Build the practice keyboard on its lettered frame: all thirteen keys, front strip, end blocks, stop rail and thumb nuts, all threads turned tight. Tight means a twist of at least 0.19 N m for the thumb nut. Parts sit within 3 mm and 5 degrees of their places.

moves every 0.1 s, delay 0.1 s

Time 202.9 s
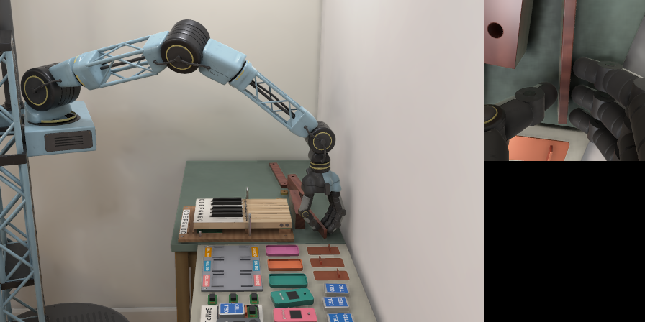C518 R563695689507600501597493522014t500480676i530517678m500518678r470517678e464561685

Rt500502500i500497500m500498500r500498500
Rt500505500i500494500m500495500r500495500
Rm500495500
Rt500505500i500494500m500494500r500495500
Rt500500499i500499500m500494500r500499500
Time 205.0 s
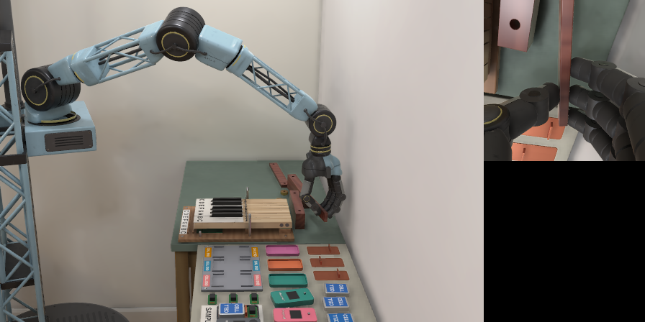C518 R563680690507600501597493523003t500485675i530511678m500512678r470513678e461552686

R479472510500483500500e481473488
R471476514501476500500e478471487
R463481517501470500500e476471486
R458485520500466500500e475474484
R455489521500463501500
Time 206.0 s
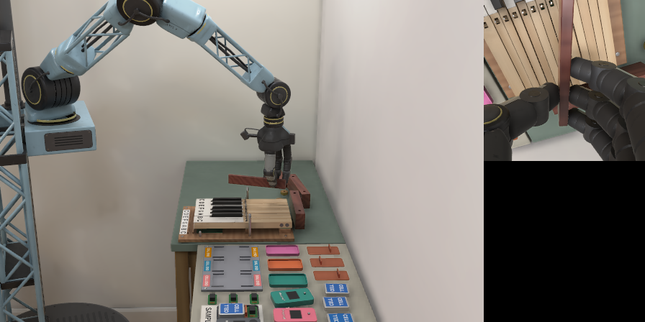C518 R525664707503600506524493597003t500485675i530511678m500512678r470513678e438526673

R455499521501462501500
R455500521501462501500
R455501522501463501500
R455501523501463502500
R455500522501462502500e490500489
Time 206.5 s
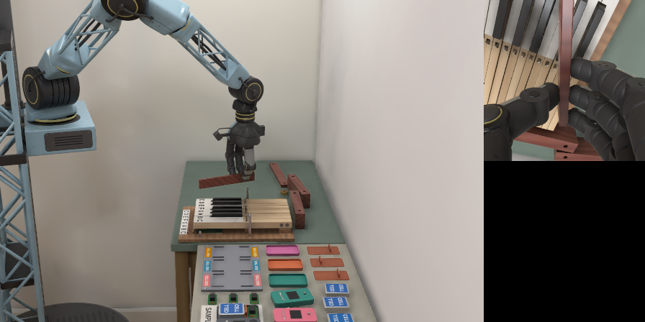C518 R501664719497600507458492590003t500485675i530511678m500512678r470513678e429522666

R455500522501462502500e491501489
R455501521501463501500e493501492
R455503522501463501500e496501495
R456508522500463502500e502504497
R458516521500465502500e509509500
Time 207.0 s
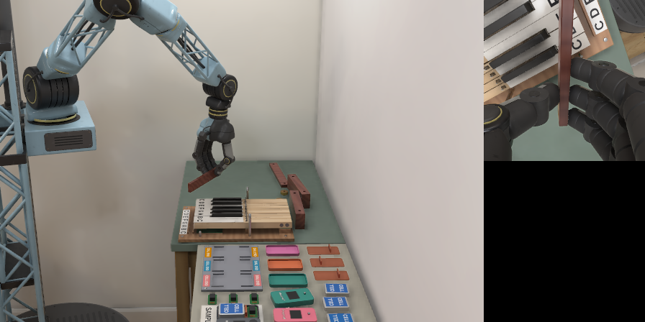C518 R477665730491600504410491543003t500485675i530511678m500512678r470513678e424521663

R465527517500471501500e517515502
R472535514500477501500e523520503
R481539509500485501500e526524504
R490537505501492501500e524524504
R495528502500497500500e518518502
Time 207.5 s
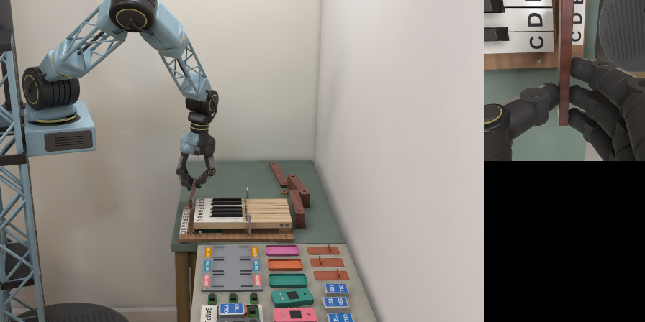C518 R462683737489599499401489500003t500485675i530511678m500512678r470513678e436532664

R499518501e512513502
R500508501500500500500e505505501
R500502500e501501501
Re499499500
hold
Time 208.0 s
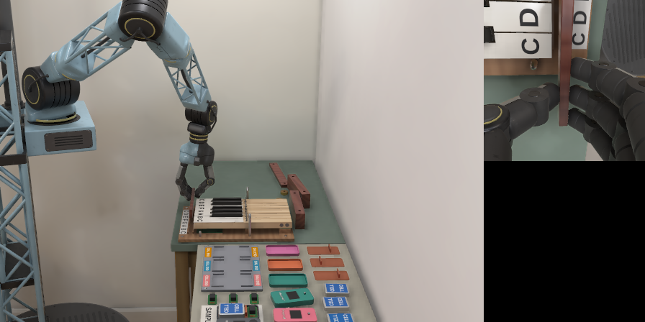C518 R462688737489599499401489499003t500485675i530511678m500512678r470513678e439535665

hold
R500501500
R500502500499500500500
R501504500498500500500
R501505501498500499500
R501504501
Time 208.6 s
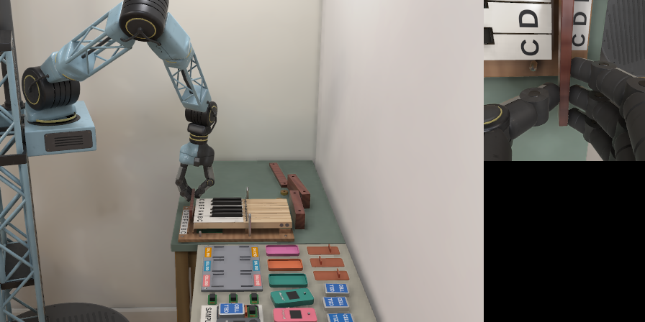C518 R462689737489599498401489500003t500485675i530511678m500512678r470513678e440536666

R500503500499500500500
R500504500
R500506500
R500506500501500500500
R500504499502500500500r500484493
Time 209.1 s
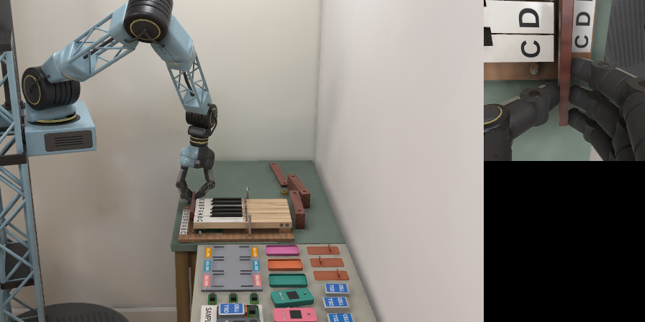C518 R462691737489599497401489500003t500485675i530511678m500512678r470513678e442537668

R501504498
R501504499
hold
hold
Rt500521490i500488495m500489495r500488495
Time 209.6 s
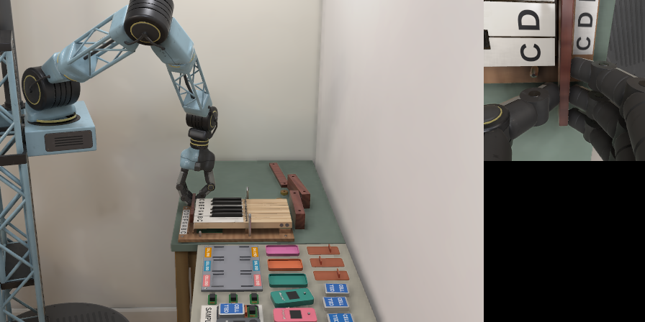C518 R462693737489599498401489500003t500485675i530511678m500512678r470513678e442538667

R500499500501500500500t500507497i500496498m500496498r500496498
Rt500499500i500501500m500501500r500501500
hold
Rr500501500
Rt500500499i500501500m500501500
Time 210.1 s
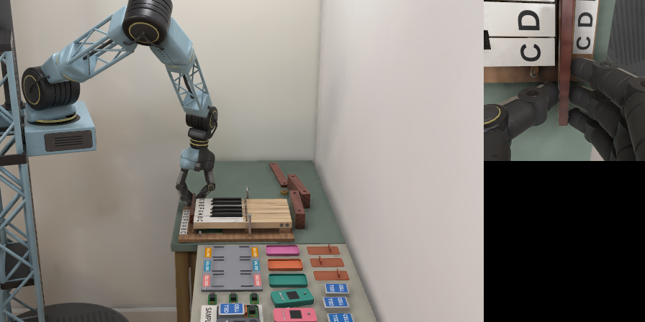C518 R462692737489599499401489500007t500483676i530513678m500514678r470514678e442538666

Rt500498500i500503500m500503500r500503500
Rt500497500m500503500r500503500
Rt500497500
Ri500503500m500502500
Rt500499500
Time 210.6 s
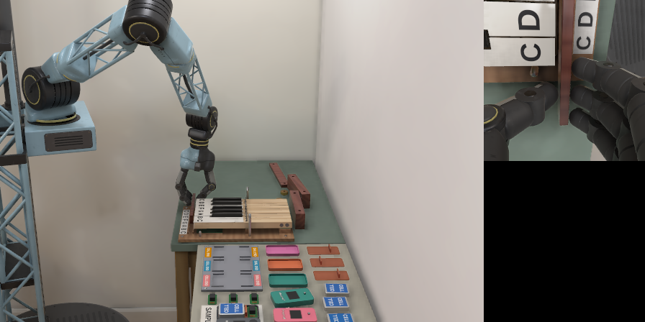C518 R462692737489599499401489500013t500480675i530516678m500517678r470518678e442538666

hold
hold
R500500505
R499500511e506503505
R499500521e511504511
R499500528e516505518
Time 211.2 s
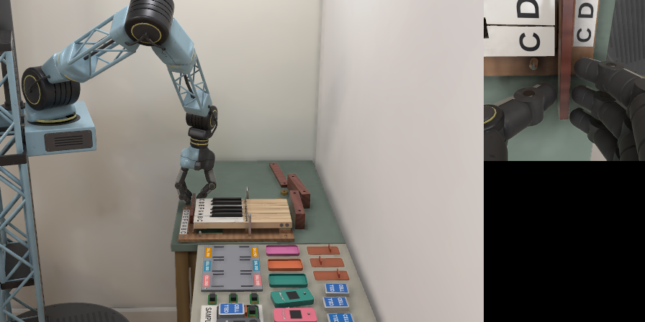C518 R462692741489599499401489500015t500480675i530518678m500518678r470518678e444539668

R500501534e519505523
R500500536e519505525
R501500530e515505521
R503499522t500501501i500497500m500498500r500498500e511504515
R507500512t500504501i500495500m500495500r500495500e506504507
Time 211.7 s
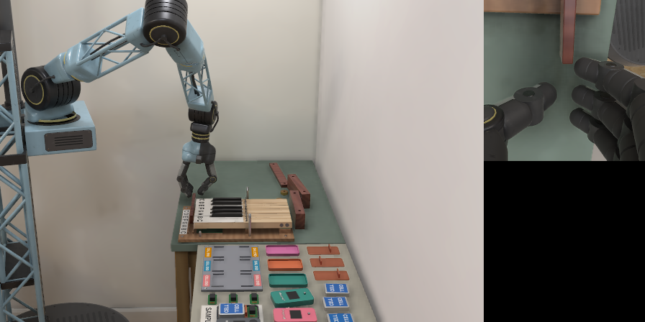C518 R462693756489599499401489500015t500480675i530518678m500518678r470518678e451541678

R509500505e503503502
R506500498t500503499i500497499m500498500r500498500e500503498
R502499494t500510496i500494498m500495498r500495498e497500495
R500500488t500502500i500499500m500499500r500499500e494498491
R500500483e491497487
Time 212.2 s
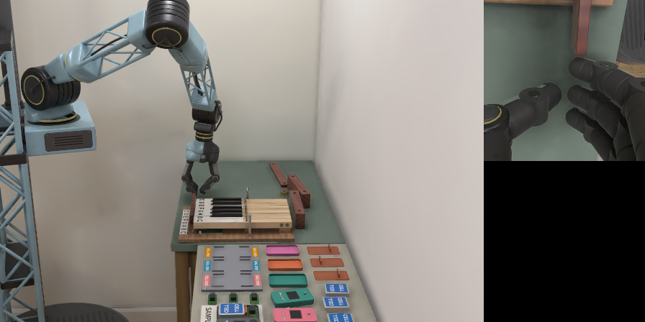C518 R465692757489599499401489500002t500487674i530511677m500512677r470512677e453542679

R500500479e490497486
R500500477e489497484
R501500476i500501500e488497484
R501500477e488497485
R500500480e489497487
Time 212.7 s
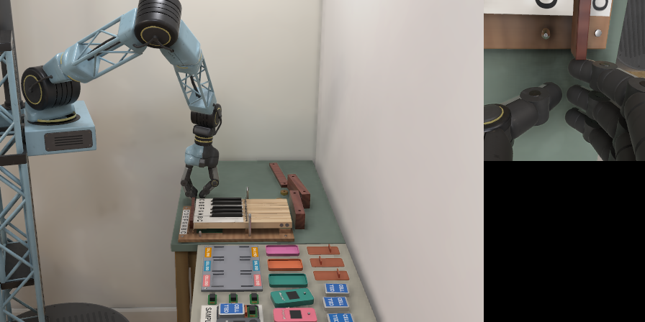C518 R465693745489599499401489499004t500485676i530513678m500513678r470513678e447541671

R500499484e492498490
R500500489e494498492
R500500492e496499495
R500500494e497499497
R500500495e498500498
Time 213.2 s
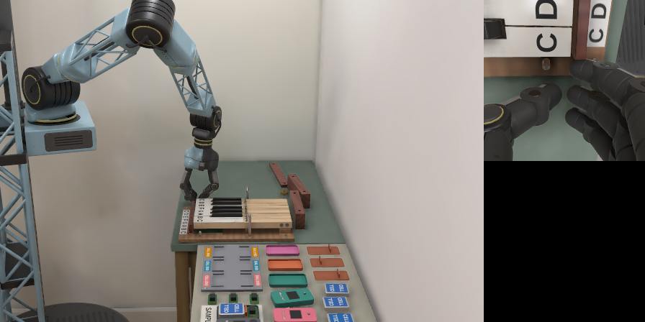C518 R465692739489599499401489500004t500485676i530513678m500513678r470513678e443540666

R500500497
hold
hold
R500500500
R500499500
R500495500
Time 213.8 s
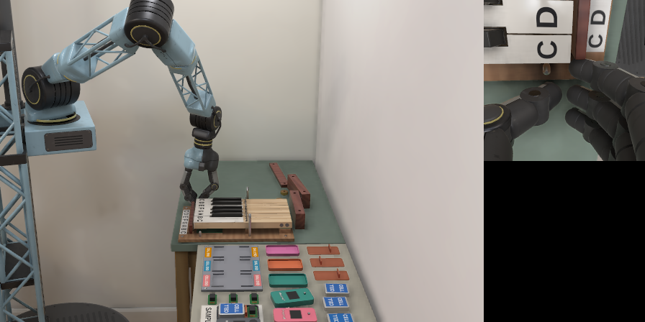C518 R465692738489599499401489500004t500485676i530513678m500513678r470513678e443540665

R500489500t500498500i500501500m500502500r500502500
R502482501500503500500t500495500i500505500m500505500r500505500
R506478502500506500500t500492500i500508500m500508500r500508500
R513480504500513499500t500489500i500511500m500510500r500510500e492488501
R520485506500520499500t500489500i500511500m500511500r500511500
